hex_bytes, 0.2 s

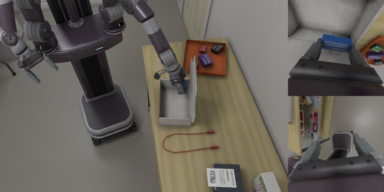R -502 859 725, 40 91 -15, -84 30 -45, 94. L 146 996 736, 36 93 -3, 7 1 100, 74. Base. Camera 1115, -4 83 56, 100 5 0

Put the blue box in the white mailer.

8008008008008008000007C6809928800800800419800800800
